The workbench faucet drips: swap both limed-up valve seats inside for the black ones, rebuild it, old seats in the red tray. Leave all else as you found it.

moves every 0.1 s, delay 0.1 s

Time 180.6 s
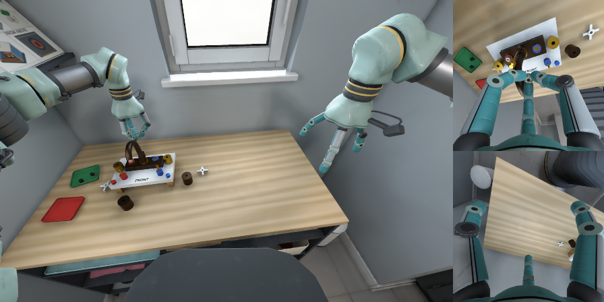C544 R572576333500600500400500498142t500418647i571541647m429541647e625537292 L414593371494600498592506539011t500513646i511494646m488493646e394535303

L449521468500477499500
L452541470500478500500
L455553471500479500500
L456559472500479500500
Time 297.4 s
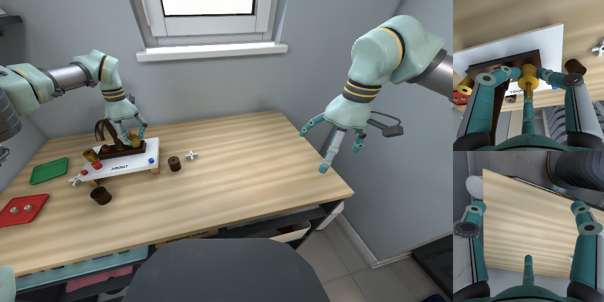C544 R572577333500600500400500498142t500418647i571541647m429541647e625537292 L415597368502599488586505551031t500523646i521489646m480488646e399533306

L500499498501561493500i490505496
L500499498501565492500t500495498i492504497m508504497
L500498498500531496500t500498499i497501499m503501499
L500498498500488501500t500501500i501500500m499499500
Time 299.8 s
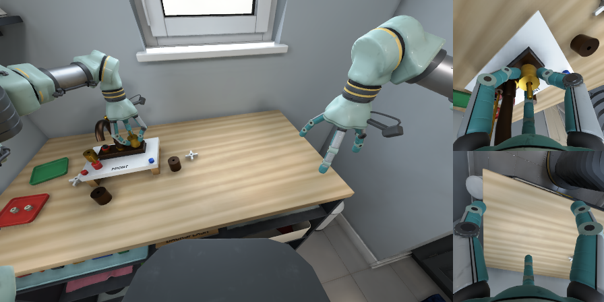C544 R572577333500600500400500498142t500418647i571541647m429541647e625537292 L415598368501599488600499500031t500524646i520488646m479489646e400533306

L500499498499452506500t500502500i502499500m498499500
L500499498499436508500t500499500i499500500m501501500
L500499499499448506500t500495499i494503498m506504498
L500499499500472503500t500491497i489506496m511506496
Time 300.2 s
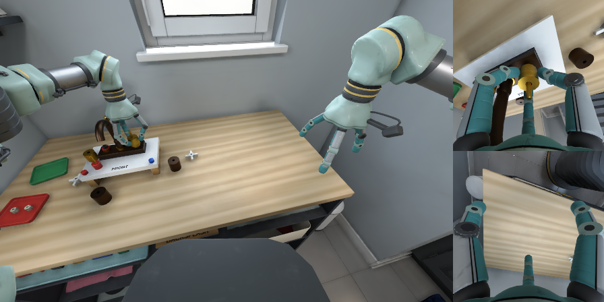C544 R572577333500600500400500498142t500418647i571541647m429541647e625537292 L415598368501599488589504546033t500524646i522488646m479488646e399534306

L500499498500508499500t500490496i487507494m513508494
L500498498501540495500t500493498i489505496m510507496
L500498498501561493500t500495498i491504497m508506497
L500498498501564492500t500496499i494503498m506504498
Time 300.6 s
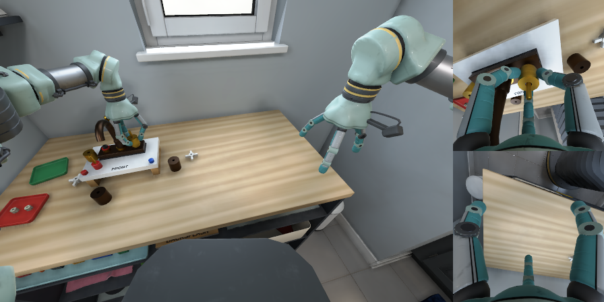C544 R572577333500600500400500498142t500418647i571541647m429541647e625537292 L415598368502599488594503534031t500524646i521488646m480489646e399534306

L500498498501531496500t500498499i498501499m502501499
L500499498500488501500t500500499i501500500m500499500
L500499498499452506500t500502500i502499500m499498500
L500499498499436508500t500499500i499500500m501500500
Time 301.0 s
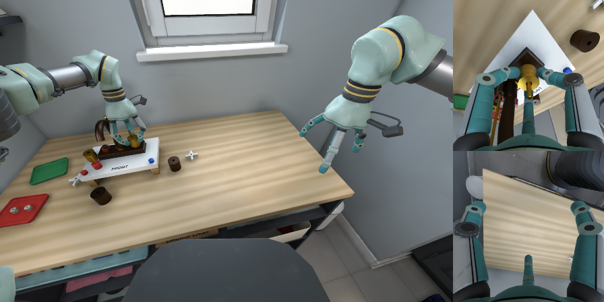C544 R572577333500600500400500498142t500418647i571541647m429541647e625537292 L415598368502599488600499506034t500525646i522488646m479488647e399533306

L500499499499448507500t500497499i495502498m505503498
Lt500491497i489506496m511507495
Lt500487495i484509493m516510492
hold
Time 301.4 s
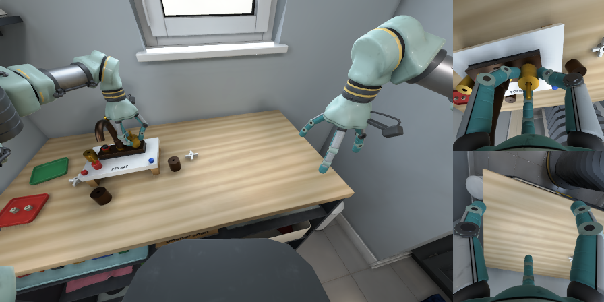C544 R572577333500600500400500498142t500418647i571541647m429541647e625537292 L415598368501599488583506555031t500524646i521489646m480488646e399534306

Li486507494m514510493
Lt500490496i487506495m512509494
Lt500491496i488505495m511509494
Lt500492497i489505496m510508495
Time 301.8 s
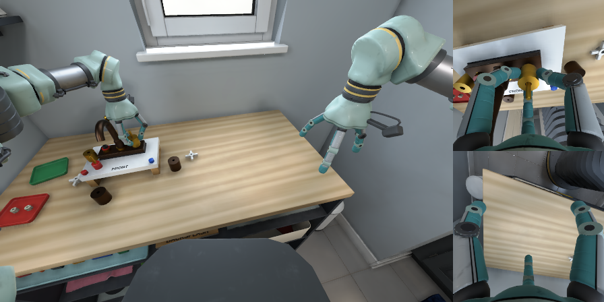C544 R572577333500600500400500498142t500418647i571541647m429541647e625537292 L415598368501599488583506556031t500523646i521489646m481488646e399534306

L500498498500504499500t500493497i490505496m509508495
L500498498501522497500
L500498498501544494500
L500499499501562492500t500491497m511507495
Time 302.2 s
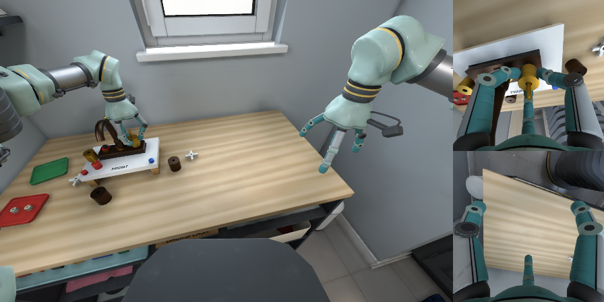C544 R572577333500600500400500498142t500418647i571541647m429541647e625537292 L415598368502599488591504542031t500524646i520488646m480489646e399534306

L501498498501565492500t500493497i492505496m509505496
L501498498501531496500t500497499i497502499m503502499
L501498498500488502500t500501500i501500500m499499500
L501499498499452506500t500502500i502499500m498499500
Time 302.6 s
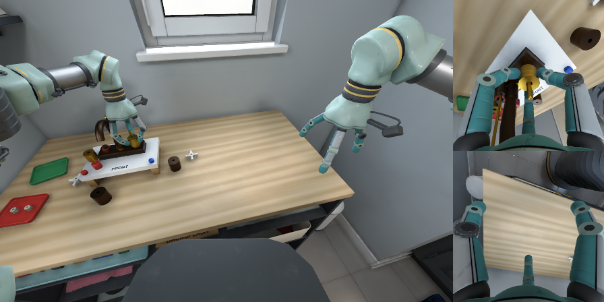C544 R572577333500600500400500498142t500418647i571541647m429541647e625537292 L415598368502599488600498497033t500525646i520487646m479489646e399533306

L500499498499436508500t500499500i499501500m502501500
L500499498499448506500t500493498i492505497m509505497
L500499499500472503500t500488496i485509494m515508494
L500499499500508499500i486507494
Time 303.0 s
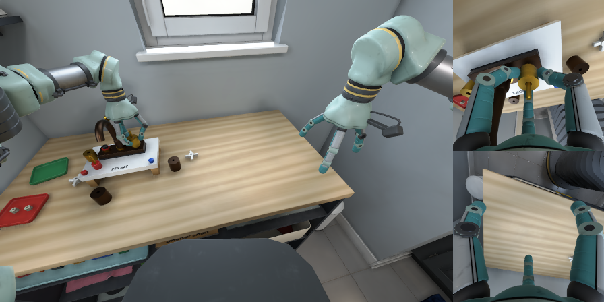C544 R572577333500600500400500498142t500418647i571541647m429541647e625537292 L415598368501599488585505552031t500523646i521489646m480488646e399534306

L500499499501540495500t500491496m512508494
L500498498501561493500t500492497i489506496m511507495
L500498498501564492500t500495498i493505497m508504497
L500498498500531496500t500498499i498502499m503501499
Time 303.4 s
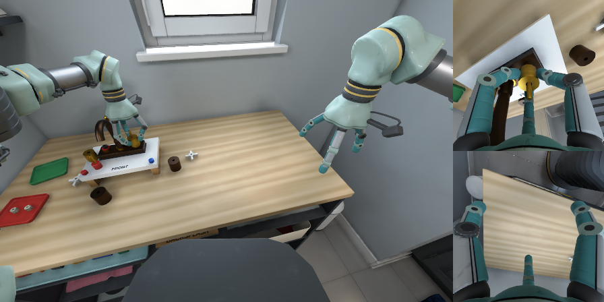C544 R572577333500600500400500498142t500418647i571541647m429541647e625537292 L415598368501599488600500508031t500523646i520488646m479489646e399533306

L500499498500488501500t500501500i501500500m500499500
L501499498499452506500t500502500i502499500m499498500
L500499498499436508500t500499500i499501500m502500500
L500499498499448506500t500495498i492504497m507505497
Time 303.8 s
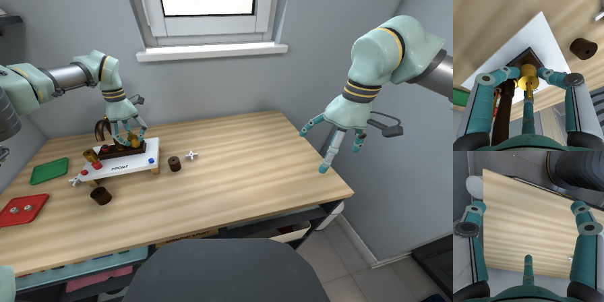C544 R572577333500600500400500498142t500418647i571541647m429541647e625537292 L415598368502599488595502531035t500525646i522487646m478487646e399533306

L500499499500472503500t500490496i487508494m514508494
L500499498501508499500t500490496i486507494m514508493
L500498499501540495500m513508494
L500498499501561493500t500490497
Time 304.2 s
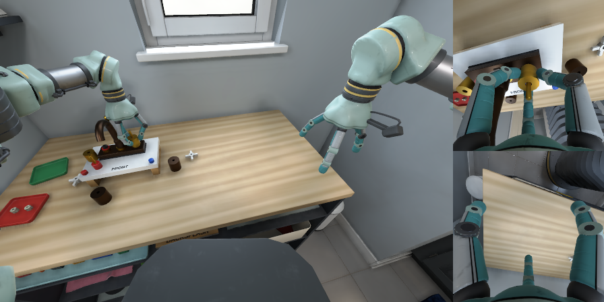C544 R572577333500600500400500498142t500418647i571541647m429541647e625537292 L415598368502599488591503542030t500523645i520489645m480489646e399534306

L500498499501565492500t500492497i490505496m510506495
L501498498501531496500t500497499i497502499m504502499
L500498498500488501500t500501500i501500500m500499500
L500498498499451506500t500502500i503499500m499498500
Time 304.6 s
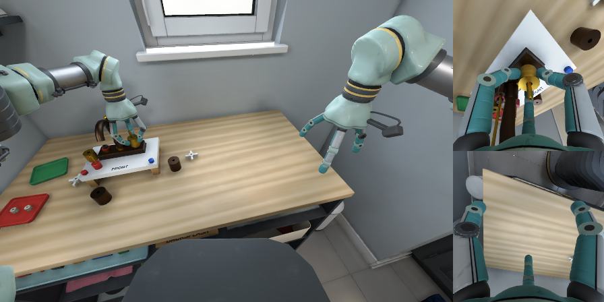C544 R572577333500600500400500498142t500418647i571541647m429541647e625537292 L415598368502599488600498500032t500524646i521488646m479488646e399533306

L500499498499436508500t500499500i500501500m502501499
L500499498499448507500t500495498i493503498m507505497
L500499498500472504500t500490496i486506495m513509494
L500499498500509499500t500489496i485507494m513510494
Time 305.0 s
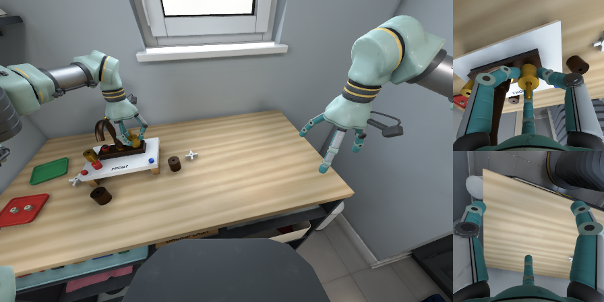C544 R572577333500600500400500498142t500418647i571541647m429541647e625537292 L415598368501599488585505552031t500524646i521489646m480488646e399533306

L500499499501540495500
L500499499501561492500m513509494
L501499498501564492500t500492497i490505496m511506495
L501499498500531496500t500497499i497502499m504502499
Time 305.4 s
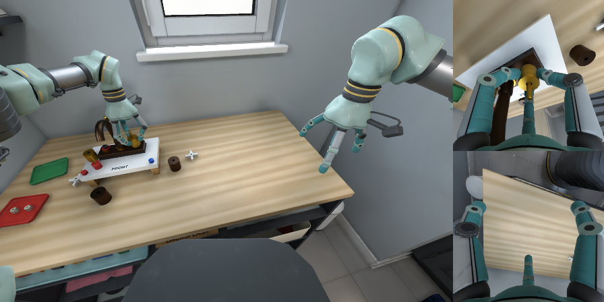C544 R572577333500600500400500498142t500418647i571541647m429541647e625537292 L415598368502599488599501517030t500524646i519488645m479490646e399533306

L501499498500488501500t500501500i501500500m500499500
L501499498499452506500t500502500i502499500m499499500
L500499498499436508500t500499500i500501500m502501500
L500499498499448506500t500495498i494504498m507504497
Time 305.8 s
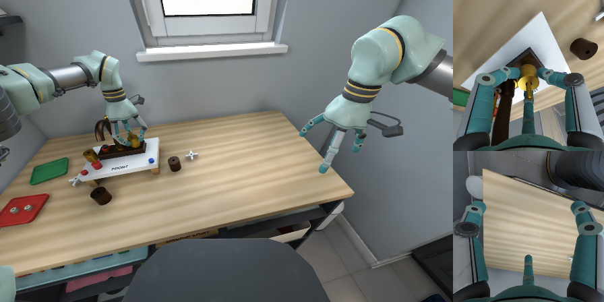C544 R572577333500600500400500498142t500418647i571541647m429541647e625537292 L415598368502599488597501523034t500525646i522487646m478488646e400533306

L500499498500472503500t500490496i487507495m513508494
L500499498501508499500t500489496i485507494m514509493
L500498498501540495500
L500498498501561493500i485507494m514508494
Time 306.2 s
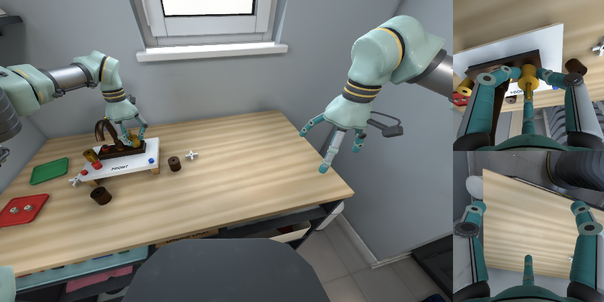C544 R572577333500600500400500498142t500418647i571541647m429541647e625537292 L415598368502599488591503542030t500523646i521489646m480489646e399533306

L500498498501565492500t500492497i489505495m511506495
L500498498501531496500t500497499i496502499m504502499
L500498498500488501500t500501500i501500500m500499500
L500499498499451506500t500502500i502499500m498499500
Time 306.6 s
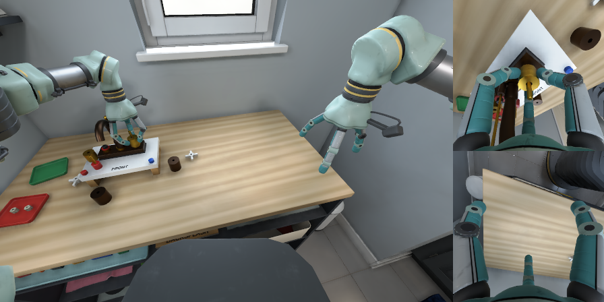C544 R572577333500600500400500498142t500418647i571541647m429541647e625537292 L415598368502599488600498496032t500524646i521488646m479489646e399533305

L500499498499436508500t500499500i499499500m501501500
L500499499499448506500t500495499i493503498m507504498
L500499499500472503500t500490497i487506496m513507495
L500499499500508499500t500489496i485508494m514508494
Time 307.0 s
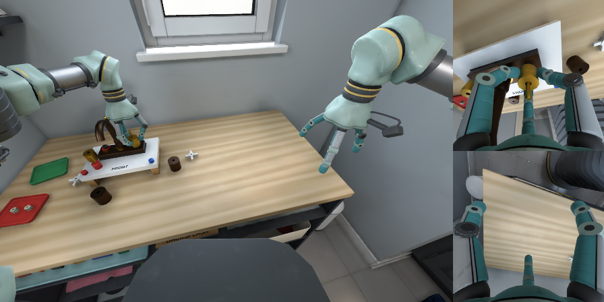C544 R572577333500600500400500498142t500418647i571541647m429541647e625537292 L415598368502599488585505552031t500524646i521489646m480488646e399533306

L500499499501540495500t500491496i487506495m512508494
L500499499501561493500t500493497i490505496m509506496
L500499498501565492500t500495498i494503497m507504497
L500499498501531496500t500498499i498501499m503501499
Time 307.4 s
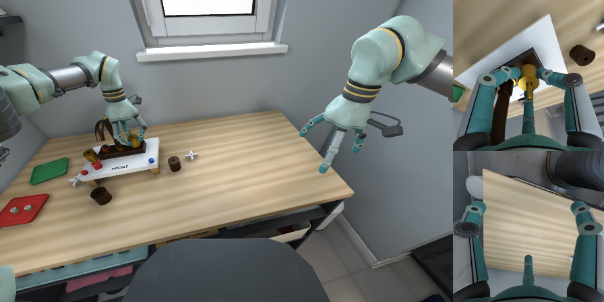C544 R572577333500600500400500498142t500418647i571541647m429541647e625537292 L415598368501599488600500508031t500524646i520488646m480489646e400533306

L501499498500488501500t500501500i501500500m500499500
L500499498499451506500t500502500i502500500m499499500
L500499498499436508500t500499500i499500500m502501499
L500499498499448506500t500494498i493503498m508505497
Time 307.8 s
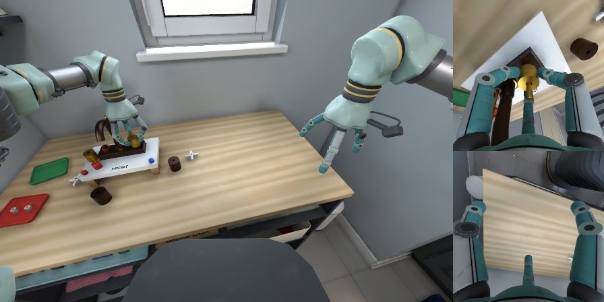C544 R572577333500600500400500498142t500418647i571541647m429541647e625537292 L415598368502599488595502532034t500525646i522488646m479488646e399533306

Lt500489496i487507495m513508494
Lt500487495i483508493m516511492
Li484508493m515510492
Lt500489496i486507494m514509493
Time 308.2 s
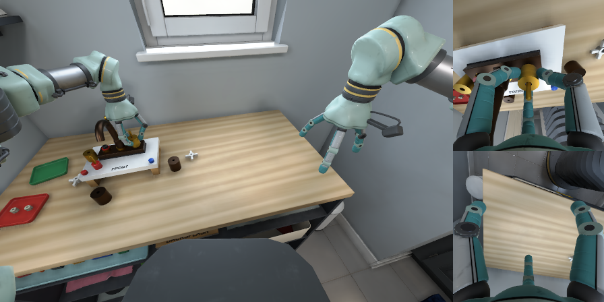C544 R572577333500600500400500498142t500418647i571541647m429541647e625537292 L415598368502599488583505556031t500523646i521489646m481488646e399534306

Lt500490496i487506494m513508494
Lt500491497i488506495m512507495
Lt500492497i489505496m511507495
L500498499500504500500i490505496
L500498499500522498500m510507495
L500498499501544495500t500493497i491505496m509506496
